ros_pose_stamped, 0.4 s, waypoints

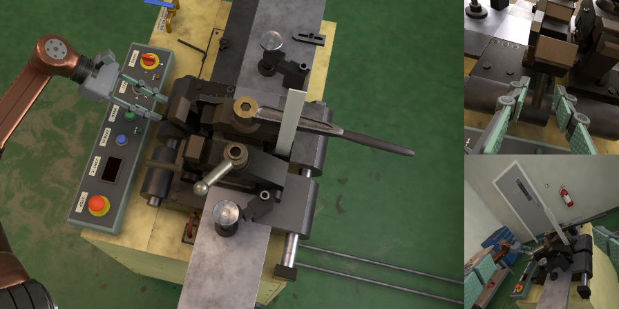R 496 -56 1342, 6 100 -7, 95 -8 -30, 138. L 264 719 995, 72 -37 -58, -46 -89 0, 40. Camera 319 149 2067, 9 35 -93, 97 -24 0
right_pose: {position: {x: 0.4962, y: -0.0556, z: 1.3417}, orientation: {x: -0.604, y: -0.413, z: -0.419, w: 0.537}}
right_gripper: {position: 0.1380}
left_pose: {position: {x: 0.2636, y: 0.7189, z: 0.9950}, orientation: {x: 0.864, y: -0.212, z: 0.444, w: 0.108}}
left_gripper: {position: 0.0398}

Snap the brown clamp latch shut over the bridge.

right_pose: {position: {x: 0.4967, y: -0.0558, z: 1.3415}, orientation: {x: -0.604, y: -0.413, z: -0.419, w: 0.537}}
left_pose: {position: {x: 0.2701, y: 0.7139, z: 0.9485}, orientation: {x: 0.845, y: -0.207, z: 0.479, w: 0.116}}
left_gripper: {position: 0.0000}
